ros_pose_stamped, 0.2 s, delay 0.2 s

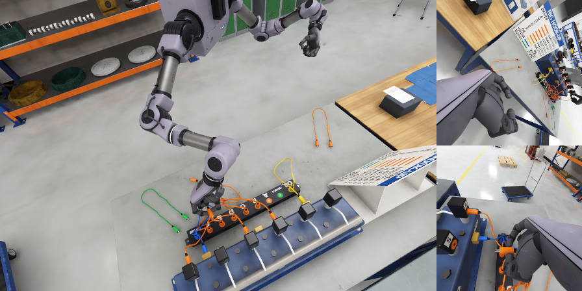R 367 -715 202, 34 -21 -92, -87 -44 -22, 3, tips 13 32 108, 22 55 110, 5 45 63, -12 43 55, -28 40 51. L 455 200 272, -49 -86 -18, -67 24 70, 12, tips 15 -28 109, 23 -65 110, 5 -44 74, -11 -40 66, -27 -38 59. Base. Camera 582 -885 893, -36 50 -79, 89 43 -13
right_pose: {position: {x: 0.3666, y: -0.7154, z: 0.2021}, orientation: {x: -0.825, y: 0.528, z: -0.205, w: 0.005}}
right_gripper: {position: 0.0030}
right_thumb: {thumb_x: 0.0130, thumb_y: 0.0322, thumb_z: 0.1085}
right_index: {index_x: 0.0216, index_y: 0.0552, index_z: 0.1097}
right_middle: {middle_x: 0.0050, middle_y: 0.0452, middle_z: 0.0627}
right_ring: {ring_x: -0.0118, ring_y: 0.0428, ring_z: 0.0555}
right_little: {little_x: -0.0278, little_y: 0.0404, little_z: 0.0506}
left_pose: {position: {x: 0.4548, y: 0.1997, z: 0.2718}, orientation: {x: 0.612, y: -0.463, z: 0.083, w: 0.636}}
left_gripper: {position: 0.0116}
left_thumb: {thumb_x: 0.0155, thumb_y: -0.0278, thumb_z: 0.1085}
left_index: {index_x: 0.0225, index_y: -0.0651, index_z: 0.1099}
left_middle: {middle_x: 0.0050, middle_y: -0.0436, middle_z: 0.0740}
left_ring: {ring_x: -0.0113, ring_y: -0.0401, ring_z: 0.0658}
left_little: {little_x: -0.0270, little_y: -0.0376, little_z: 0.0593}
base: {forward: 0.0000, left: 0.0000, turn_left: 0.000}

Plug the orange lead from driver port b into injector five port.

right_pose: {position: {x: 0.3671, y: -0.7141, z: 0.2018}, orientation: {x: -0.825, y: 0.528, z: -0.205, w: 0.006}}
right_gripper: {position: 0.0000}
right_thumb: {thumb_x: 0.0149, thumb_y: 0.0390, thumb_z: 0.1056}
right_index: {index_x: 0.0211, index_y: 0.0489, index_z: 0.1063}
right_ring: {ring_x: -0.0116, ring_y: 0.0425, ring_z: 0.0556}
right_little: {little_x: -0.0276, little_y: 0.0403, little_z: 0.0508}
left_pose: {position: {x: 0.4552, y: 0.2007, z: 0.2720}, orientation: {x: 0.612, y: -0.463, z: 0.082, w: 0.636}}
left_gripper: {position: 0.0121}
left_index: {index_x: 0.0225, index_y: -0.0645, index_z: 0.1104}
left_middle: {middle_x: 0.0050, middle_y: -0.0444, middle_z: 0.0732}
left_ring: {ring_x: -0.0115, ring_y: -0.0404, ring_z: 0.0656}
left_little: {little_x: -0.0274, little_y: -0.0378, little_z: 0.0589}
base: {forward: -0.0122, left: -0.0635, turn_left: 0.046}
